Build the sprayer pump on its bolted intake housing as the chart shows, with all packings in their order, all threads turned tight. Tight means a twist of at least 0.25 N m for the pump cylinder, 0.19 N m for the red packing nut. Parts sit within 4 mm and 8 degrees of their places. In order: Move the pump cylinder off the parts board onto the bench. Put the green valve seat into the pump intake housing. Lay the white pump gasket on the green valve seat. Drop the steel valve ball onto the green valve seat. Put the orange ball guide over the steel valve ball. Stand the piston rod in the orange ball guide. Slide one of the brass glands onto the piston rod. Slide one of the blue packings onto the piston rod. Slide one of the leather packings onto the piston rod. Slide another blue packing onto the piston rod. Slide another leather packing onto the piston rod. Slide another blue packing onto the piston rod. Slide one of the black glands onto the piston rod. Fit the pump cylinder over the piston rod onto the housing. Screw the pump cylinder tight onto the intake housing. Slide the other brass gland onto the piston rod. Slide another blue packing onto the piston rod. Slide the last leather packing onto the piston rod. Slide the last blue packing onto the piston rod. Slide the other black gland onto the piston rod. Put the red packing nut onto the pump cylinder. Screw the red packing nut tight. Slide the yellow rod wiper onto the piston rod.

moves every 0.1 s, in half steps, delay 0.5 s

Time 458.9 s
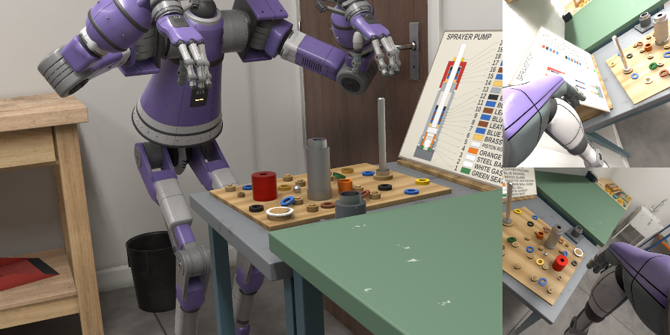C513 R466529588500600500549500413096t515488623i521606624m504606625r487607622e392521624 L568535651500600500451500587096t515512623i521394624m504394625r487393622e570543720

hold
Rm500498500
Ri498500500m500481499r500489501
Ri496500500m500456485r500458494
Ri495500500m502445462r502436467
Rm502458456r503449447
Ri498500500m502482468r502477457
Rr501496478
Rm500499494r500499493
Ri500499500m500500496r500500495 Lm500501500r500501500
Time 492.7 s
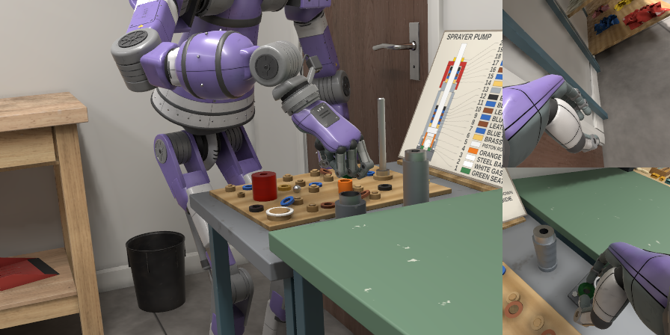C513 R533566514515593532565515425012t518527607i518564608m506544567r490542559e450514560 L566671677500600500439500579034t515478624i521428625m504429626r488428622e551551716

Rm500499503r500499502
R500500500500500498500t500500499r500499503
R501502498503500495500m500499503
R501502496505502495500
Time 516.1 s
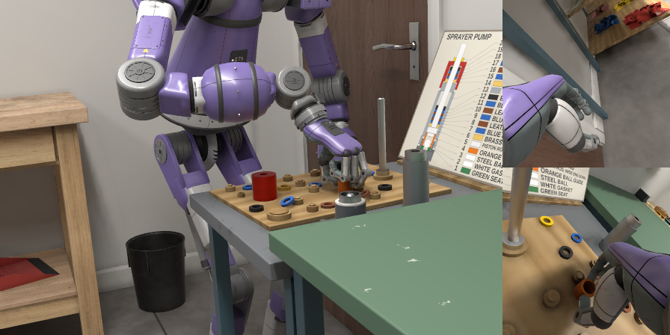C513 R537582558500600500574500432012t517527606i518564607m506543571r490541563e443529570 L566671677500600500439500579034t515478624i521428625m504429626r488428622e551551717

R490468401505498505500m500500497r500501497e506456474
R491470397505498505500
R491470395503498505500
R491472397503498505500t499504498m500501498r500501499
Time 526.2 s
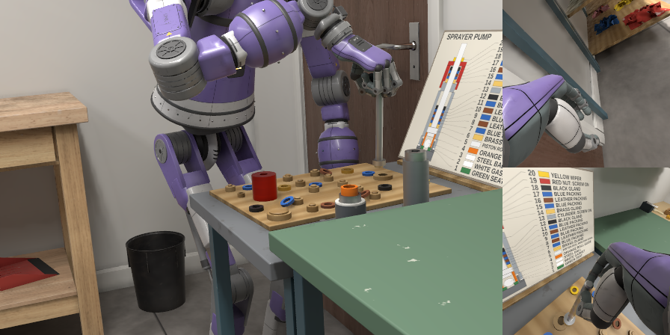C513 R558541573517596521574501433002t518534606i518558608m507544567r490540559e459518562 L566671677500600500439500579034t515478624i521428625m504429626r488428622e551551716

R476484426503500503500m500501499r500501499
R475484424
R476484426503500503500
R476482426503500503500
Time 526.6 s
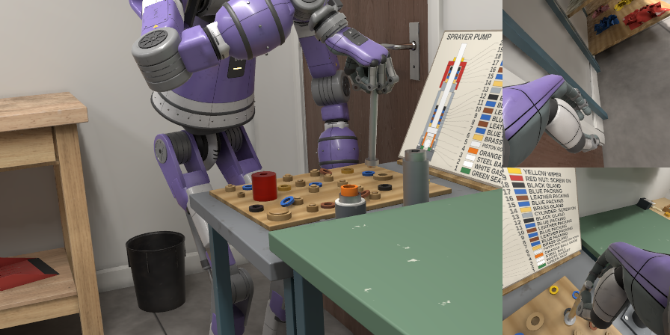C513 R551538555515596524574505433002t518534606i518558608m507545563r490542556e454513560 L566671677500600500439500579034t515478624i521428625m504429626r488428622e551551716

R476482426501498504500
R476484426501498504500e503472489
R475484424503500503500
R475482424503500503500
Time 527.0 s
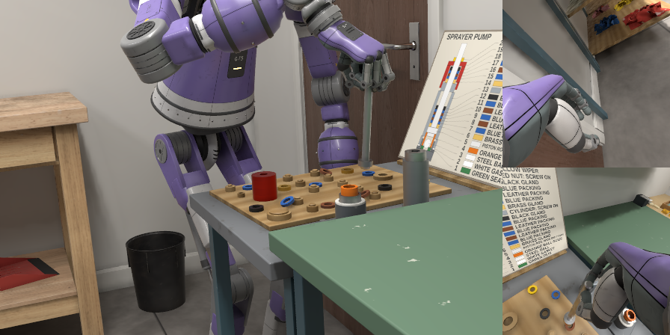C513 R547535542513596525574507434003t518534606i518558608m507545563r490543555e451509558 L566671677500600500439500579034t515478624i521428625m504429626r488428622e551551716

R476482426
R478484427501500504500
R475486424501500504500
R479492431503500503500
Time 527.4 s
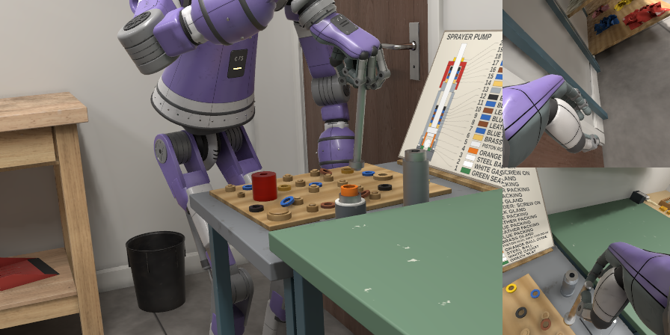C513 R541531524510596528575511435003t518534606i518558608m507545562r490543555e452504556 L566671677500600500439500579034t515478624i521428625m504429626r488428622e551551717

R479502439
R487514462500500502500
R494520483
R499514496
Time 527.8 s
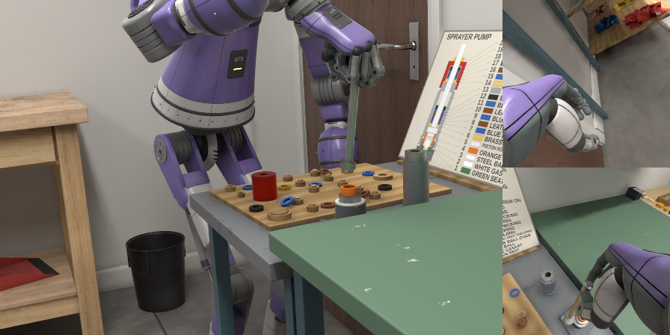C513 R536529511508595529575514435003t518534606i518558608m507545562r490543555e457499555 L566671677500600500439500579034t515478624i521428625m504429626r488428622e551551717

hold
hold
hold
R505500503
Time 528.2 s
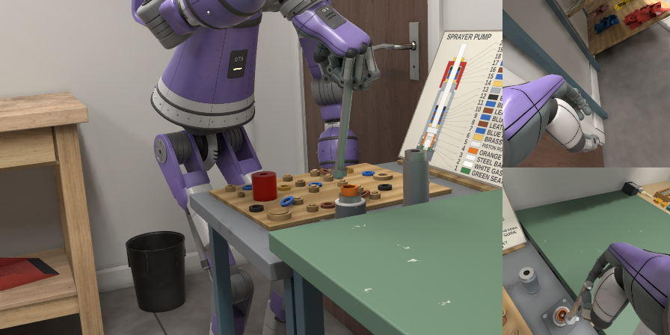C513 R532531500507595531575516436003t518534606i518558608m507545562r490543555e463495555 L566671677500600500439500579034t515478624i521428625m504429626r488428622e551551717

R511500510
R519500518
R522502521
R518504516
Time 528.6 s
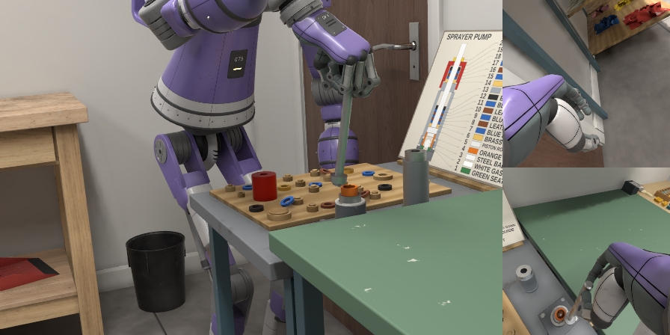C513 R532531500507595531575515435003t518534606i518558608m507545562r490543555e463496555 L566671677500600500439500579034t515478624i521428625m504429626r488428622e551551717

R510506508
R502506501
R502506500
R500502500500500498500
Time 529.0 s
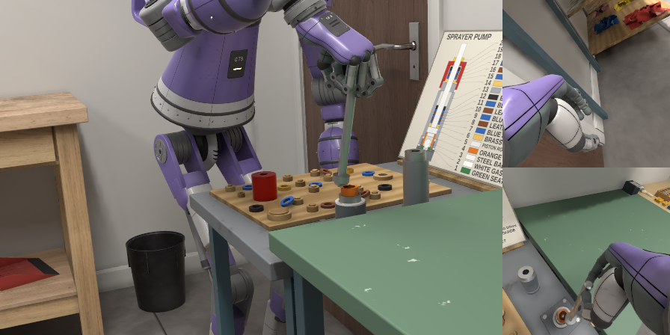C513 R535532502507595531575516435003t518534606i518558608m507545562r490543555e463497555 L566671677500600500439500579034t515478624i521428625m504429626r488428622e551551717

R498500500497498497500
R493498504494500493500
R488498509491500490500
R484498512489500488500
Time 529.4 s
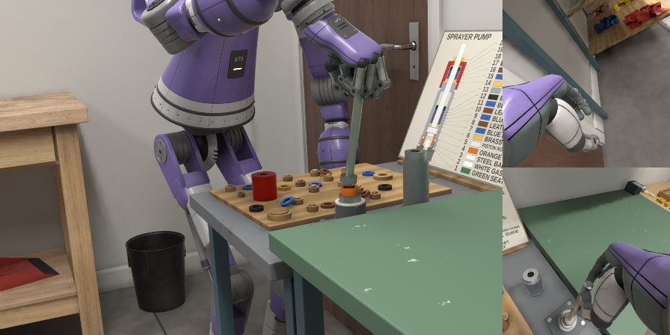C513 R537533504507595531575516435003t518534606i518558608m507545562r490543555e464498555 L566671677500600500439500579034t515478624i521428625m504429626r488428622e551551717

R483498514489500488500
R485500516491500488500e448514505
R487500514491500490500
R492500508494500493500t501509496i502488493
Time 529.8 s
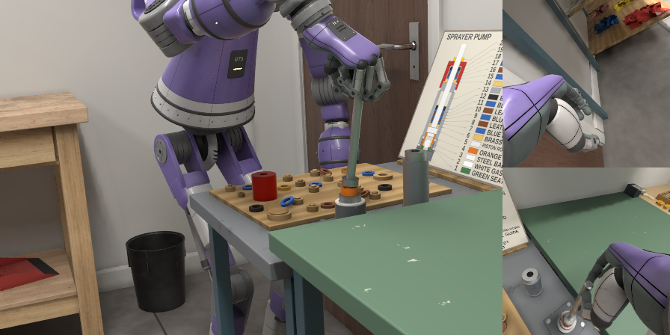C513 R536534504511596527576510435003t518534606i518558608m507545562r490543555e458501555 L566671677500600500439500579034t515478624i521428625m504429626r488428622e551551717

R495504505
R499502502500500498500
hold
hold
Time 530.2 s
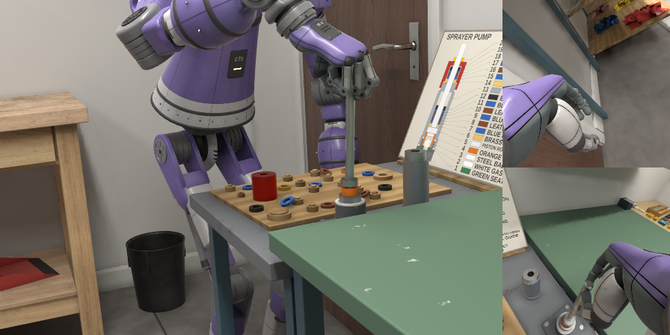C513 R533534507518596520576500435003t518534606i518558608m507545562r490543555e447505557 L566671677500600500439500579034t515478624i521428625m504429626r488428622e551551716

R500500500t501507497i502491495
Rt500502499i500497498
Rt500499500i500501500
Rt500498500
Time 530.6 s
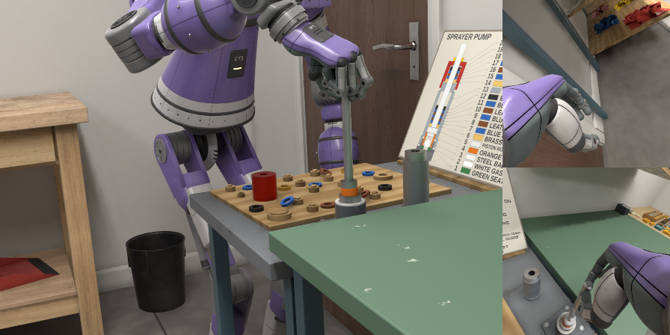C513 R533534508520596518576496435003t518533607i518557608m507545562r490543555e445506557 L566671677500600500439500579034t515478624i521428625m504429626r488428622e551551716

Rt500497500i500502500
Rt500497501i500502500
Rt500495500i499507499m500499502r500499502
Rt499490499i498512499m500499505r500499505
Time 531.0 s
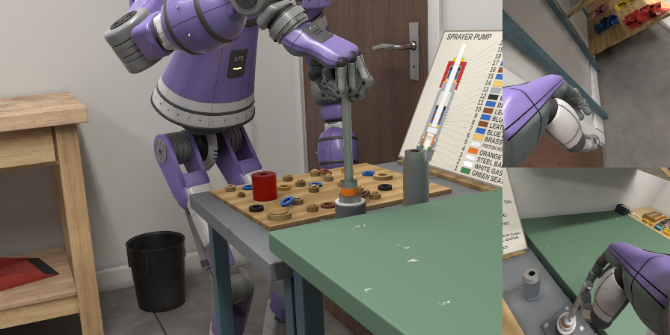C513 R533534508520596518576496435003t518533607i518558608m507545562r490543555e445506557 L566671677500600500439500579034t515478624i521428625m504429626r488428622e551551716

Rt499491500m500499506r500499506
Rt499495500m500500506r500499505
Rm500500506r500499505
Ri500501500m500499505r500499504
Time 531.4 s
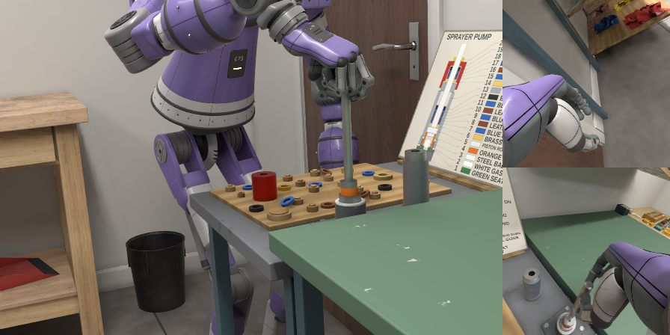C513 R533534508520596518576496435009t518529607i518561608m507545563r490543556e445506557 L566671677500600500439500579034t515478624i521428625m504429626r488428622e551551716

Rr500499503
Rm500500502
R500500498r500500501
R492498492
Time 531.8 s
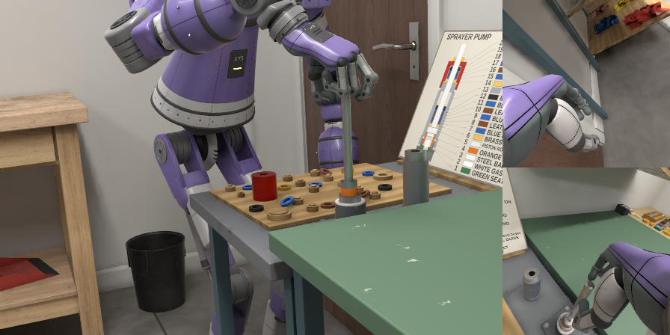C513 R533534508520596518576496435022t517521607i517572608m507544569r490541562e445506557 L566671677500600500439500579034t515478624i521428625m504429626r488428622e551551716

R488494484
R493484489
R508476506
R532472539502500500500
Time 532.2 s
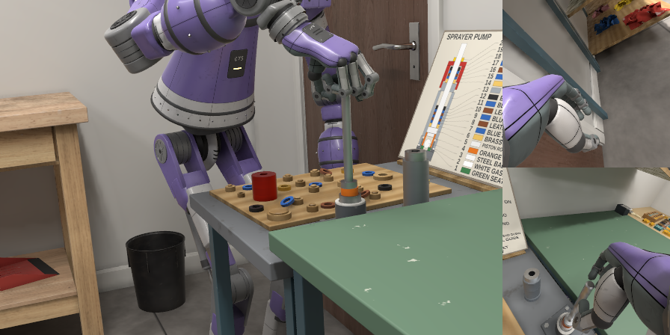C513 R533534508520596518576496435022t517521607i517572608m506544574r490540566e445506557 L566671677500600500439500579034t515478624i521428625m504429626r488428622e551551716

R551476566
R553490584502500500500
R541510593
R526532597502500500500
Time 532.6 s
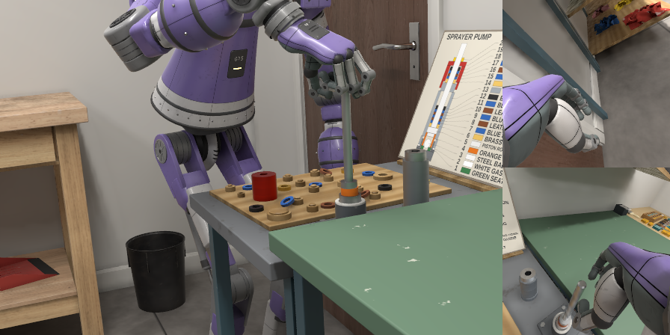C513 R532531506520596518576496435022t516521607i517572608m506544574r490540566e446504557 L566671677500600500439500579034t515478624i521428625m504429626r488428622e551551716

R513544596504502499500
R504554594e475530514
R502558592504500499500e475528514
R500558591
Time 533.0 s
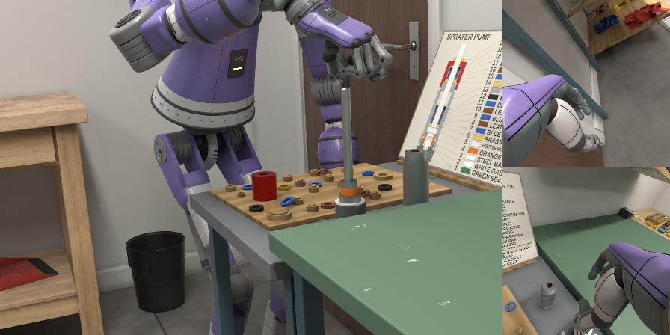C513 R543530525521596519576497435022t516521607i517572608m506544574r490540566e447506557 L566671677500600500439500579034t515478624i521428625m504429626r488428622e551551716

R500558591502500500500
R500558591504500499500
R501558588
R502560590502502500500
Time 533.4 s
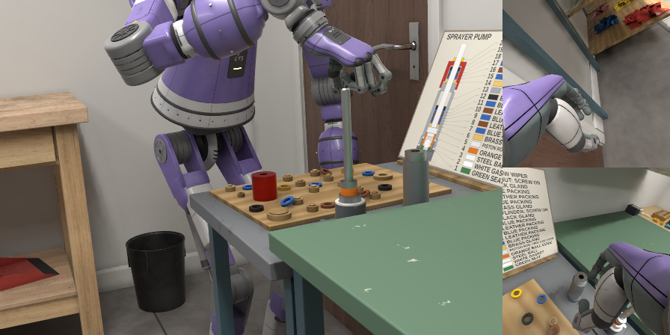C513 R544540542521595521575497434022t516521607i517572608m506544574r490540566e443513560 L566671677500600500439500579034t515478624i521428625m504429626r488428622e551551717

R502558590502502500500
R502556590
R502556590504500499500
R500560593
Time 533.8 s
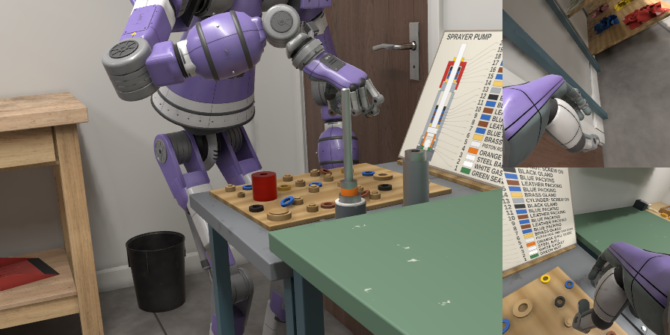C513 R544552561522595522575498434022t516521607i517572608m506544574r490540566e440521565 L566671677500600500439500579034t515478624i521428625m504429626r488428622e551551717

R499558587
R501560578502500500500e506540540
R501562564e505534536
R501554537e499524529
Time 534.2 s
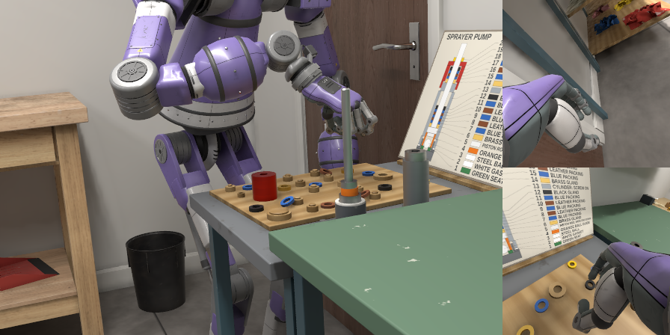C513 R545565583523594524574499433022t516521607i517572608m506544574r490540566e441531572 L566671677500600500439500579034t515478624i521428625m504429626r488428622e551551717

R498544519e497516519
R499524504e498506509
hold
hold
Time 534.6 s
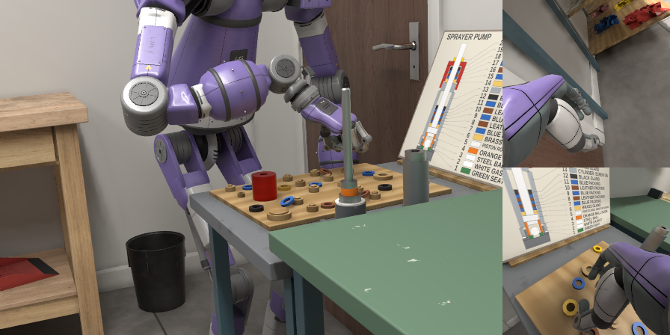C513 R545576597523594525574499433022t516521607i517572608m506544574r490540566e442540581 L566671677500600500439500579034t515478624i521428625m504429626r488428622e551551717

hold
R500508500t500503500i500497500
R500514500t501505500i501495500
R500512500
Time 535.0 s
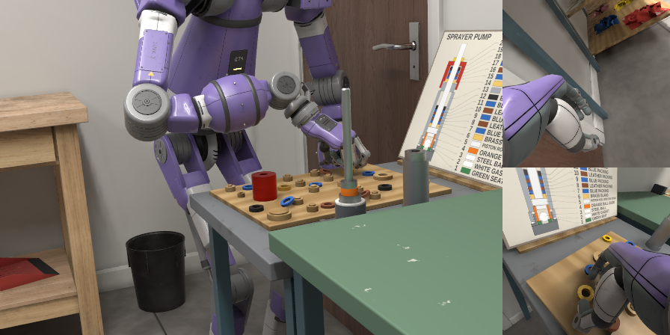C513 R545582599523594525574499433022t516521607i517572608m506544574r490540566e442542583 L566671677500600500439500579034t515478624i521428625m504429626r488428622e551551717

Ri501495500
Rt500502500i500495500
Ri500495500
Rt500503500i500495500
Rt500500499i500499500
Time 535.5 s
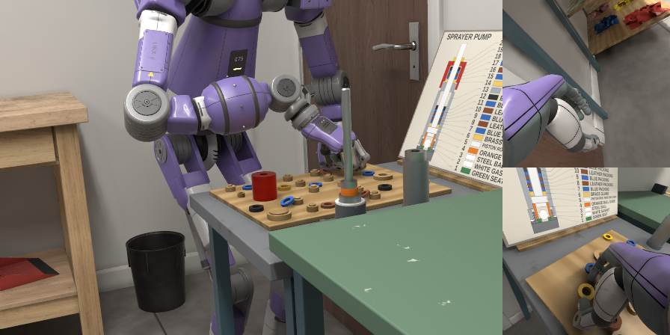C513 R545584599523594525574499433016t517525607i517568608m506544574r490540566e442543584 L566671677500600500439500579034t515478624i521428625m504429626r488428622e551551717

Rt500502498i500498498m500500499r500500499
R500500500t500504497i501496497m500500497r500500497
R500488500t500505498i501495497
R500474498t500505498i501493497m500500497r500500497
